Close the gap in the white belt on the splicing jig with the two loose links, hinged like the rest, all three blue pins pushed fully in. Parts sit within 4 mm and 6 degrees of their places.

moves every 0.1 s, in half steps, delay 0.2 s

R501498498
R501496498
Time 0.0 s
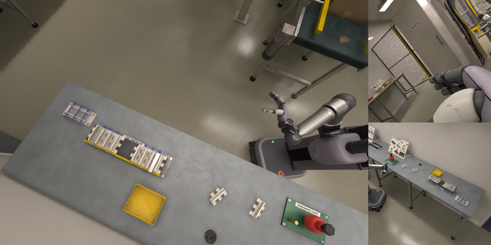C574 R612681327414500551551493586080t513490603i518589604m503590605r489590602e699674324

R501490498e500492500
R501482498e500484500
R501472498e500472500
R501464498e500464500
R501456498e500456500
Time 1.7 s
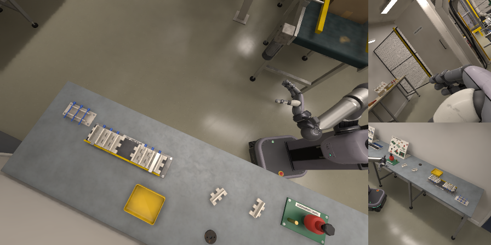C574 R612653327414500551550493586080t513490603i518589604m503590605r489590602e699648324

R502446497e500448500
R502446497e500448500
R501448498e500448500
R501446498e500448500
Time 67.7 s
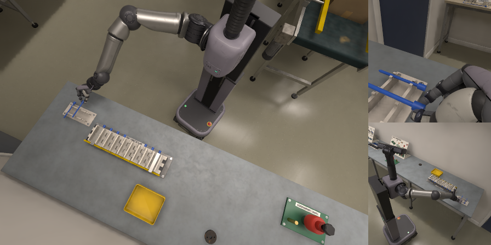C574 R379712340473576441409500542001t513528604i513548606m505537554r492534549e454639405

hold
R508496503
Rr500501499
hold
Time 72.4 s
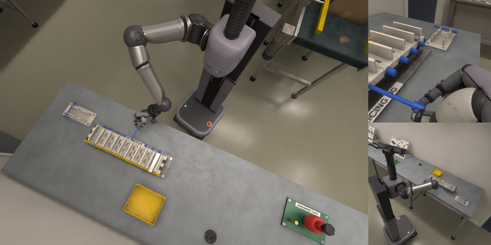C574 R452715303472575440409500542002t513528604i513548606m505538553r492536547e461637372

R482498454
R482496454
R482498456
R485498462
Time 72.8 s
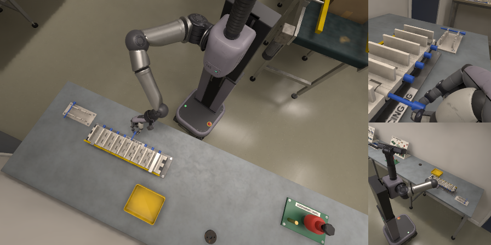C574 R448715295472575440409500542002t513528604i513548606m505538553r492536547e463639367

R488498469
R493498479
R496498488
hold
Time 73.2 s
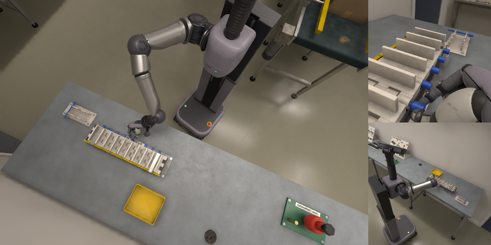C574 R445715289472575440409500542002t513528604i513548606m505538553r492536547e465640364

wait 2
Rt501506498i501494498
Rt499500500i500499500
Rt500499500i500502500
Rt500497500i500503500
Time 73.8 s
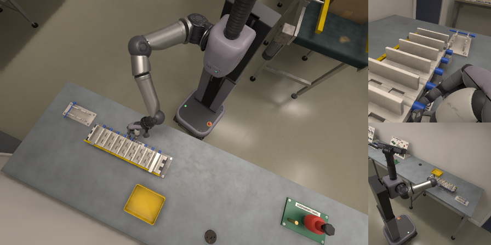C574 R445715288472575440409500542002t513528604i513548606m505538553r492536547e465640364

Rt501496500i500504500
Rt500493500i499509499m500500502r500499502
Rt500496500i499507499m500499505r500499504
Rt500499500m500499504r500499504
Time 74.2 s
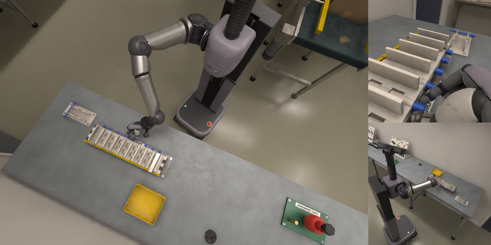C574 R445715288472575440409500542008t513524605i513551606m505538553r492536547e465640364

Ri500501500m500499506r500499505
Rm500500503r500499505
Rm500501503
Rm500500502
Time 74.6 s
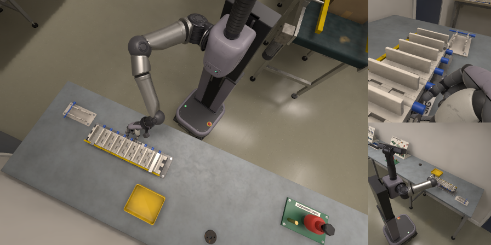C574 R445715288472575440409500542013t513522605i512557605m505537557r492534552e465640364

Rm500500502
hold
Rm500500501
Rm500500501
R507492507
R513484522
R508476541t500499500
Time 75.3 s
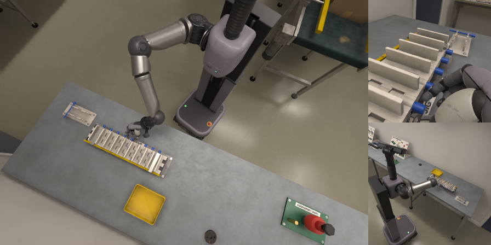C574 R445715288472575440409500542012t513522605i513557606m506537562r492534555e465640364

R490474558e475478552
R459478566e467480571
R427486571e464492580
R405496571
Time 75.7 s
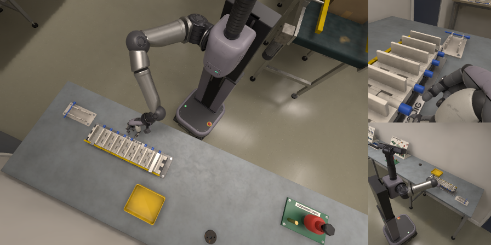C574 R445711295472575440409500542013t513522605i513557606m506537562r492534555e462636372

R395500571
R390500569
R390498569
R391498571
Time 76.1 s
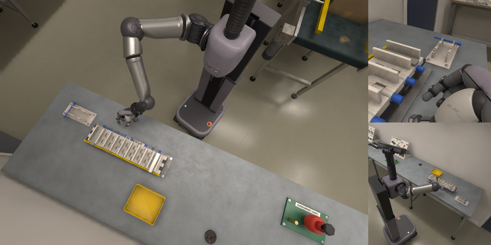C574 R428710307473575440409501542013t513521605i513557606m506537562r492534555e456636386

R391498571
R391500571
R391498571
R391498571
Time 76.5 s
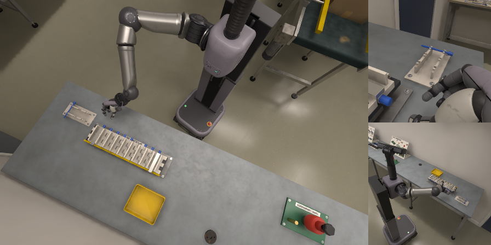C574 R409711320473575440409501542013t513521605i513557606m506537562r492534555e454637398

R391498571500498502500e497516541
R391500571e496522529
R391500571e496522517
R396498569e496518503
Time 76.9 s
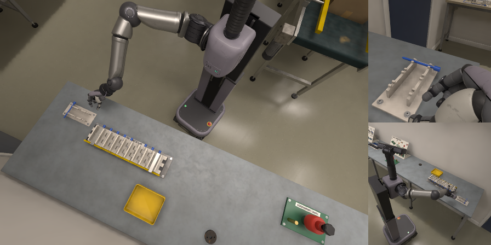C574 R392711330473575440409501542013t513521605i513557606m506537562r492534555e454639404

R405498561e499514490
R424496549e498514484
R444496536e498514484
R465496523
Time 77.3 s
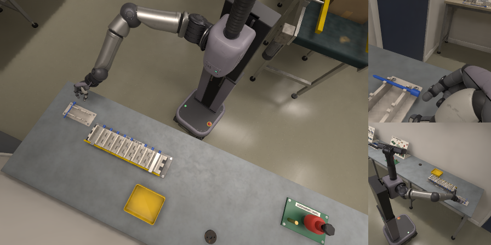C574 R372711344473575440409500541013t513521605i513557606m506537562r492534555e453642404

hold
hold
hold
hold
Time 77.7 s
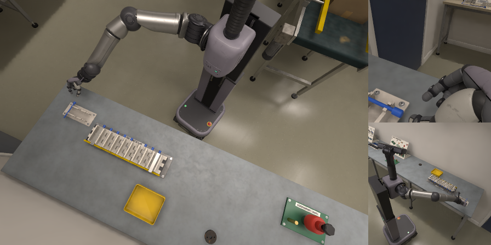C574 R365711348473575440409500541013t513521605i513557606m506537562r492534555e453644403

R499510490t500502500i500498500
R493522481
R490532473
R488536469
R490532473
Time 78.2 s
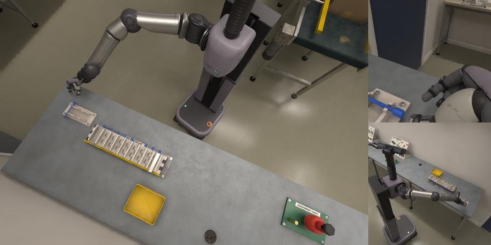C574 R364713346473575440409500541011t513523605i513556606m506537562r492534555e453646398

R493526477
R496518482
R496516486
R499510490
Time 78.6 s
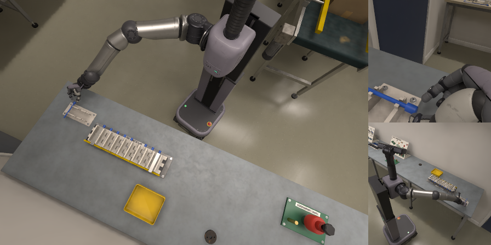C574 R363719342473575440409500541010t513523605i513555606m506537562r492534555e453651392

hold
R502498498500500500500
hold
hold
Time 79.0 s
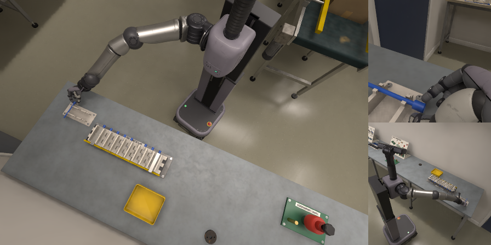C574 R362721340473575440409500541010t513523605i513555606m506537562r492534555e454655389

hold
Rt500504500i500495500
Rt500505500i500494500
Rt500505500
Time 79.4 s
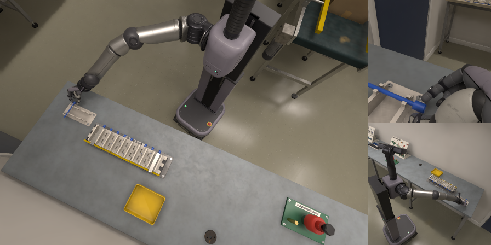C574 R362721340473575440409500541009t513524605i513555606m506537562r492534555e454655389

Rt500505500i501494500
Rt500505500
Rt500503499i501496499
Rt500507497i501492496m500500499r500500499
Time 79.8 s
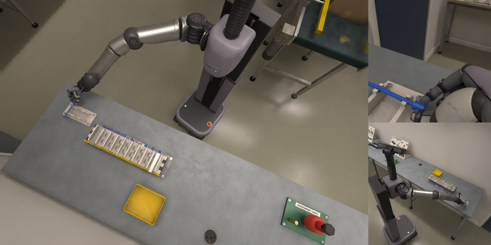C574 R362721340473575440409500541002t513528605i513550606m506537562r492534555e454655389

Rt501511496i502488495m500500497r500500497
hold
Rt501511496m500500497
R504494499m500500497r500500498
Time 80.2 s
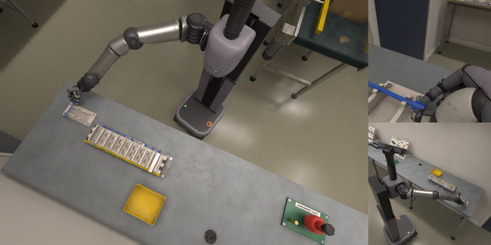C574 R362721340473575440409500541001t513529604i513549605m506537560r492534553e454655389

R504482501r500500498
R506468503m500500497r500500498
R517460510
R533458520m500500498r500500498
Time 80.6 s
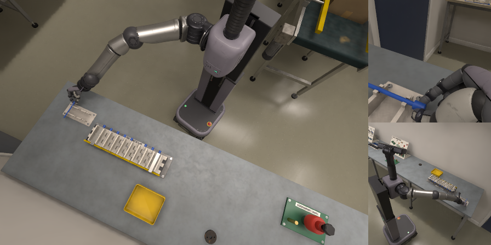C574 R362719340473575440409500541001t513529604i514549605m506537557r492534551e454653389

R548460530m500500498
R557462535
R553470531m500500498r500501498
R541476523
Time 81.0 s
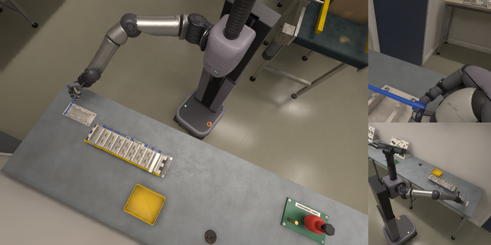C574 R367713343473575440409500542001t513529604i514549605m506537555r492534549e453645397

R524486511
hold
R504498499m500501499r500501499
hold
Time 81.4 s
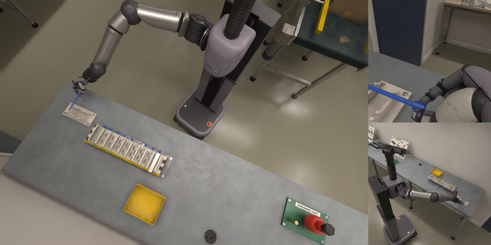C574 R373710347473575440409500541001t513529604i514549605m506537553r492535547e454640408

hold
R522498495
R545498488
R576498478500502500500
R599496470
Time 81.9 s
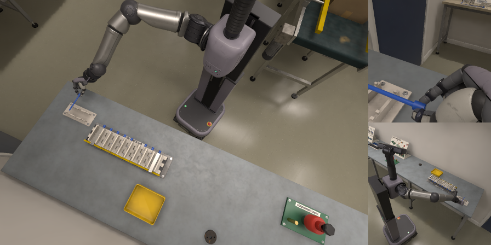C574 R374710347473575440409500541001t513529604i514549605m506538552r492536547e454640408

R618496462500502500500
R628498458498504500500
R631498456
R633500452e498496486
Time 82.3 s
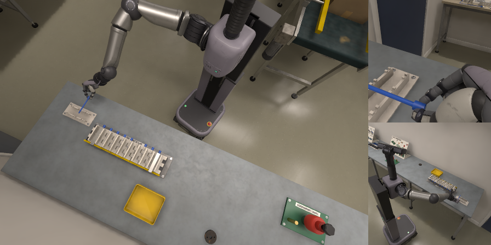C574 R391710341472575440410500543001t513529604i514549605m506538552r492536547e455638414

R632500448
R630502444500500500500
R629502442t502510497r499501500
R629502442
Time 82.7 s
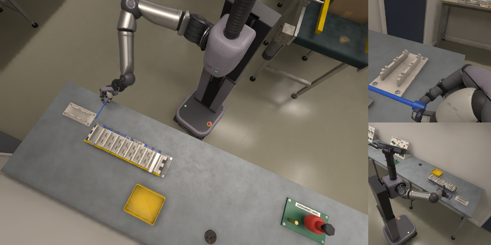C574 R411710334471575440410500544001t513529604i514549605m506538552r492536547e455637411

R629502442
R628504444
R627502442
R625504443
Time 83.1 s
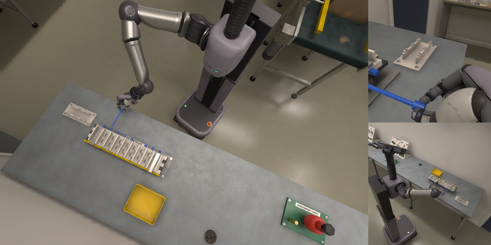C574 R433710324471575440410500544001t513529604i514549605m506538552r491536547e455635398

R614508444
R596512451e527518416
R573516456e525524430
R551518463
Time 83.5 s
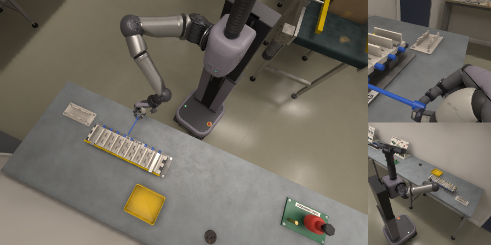C574 R454711314471575440410500544002t513529604i514549605m506538552r491536547e458635380

R528514468
R513508476
hold
hold
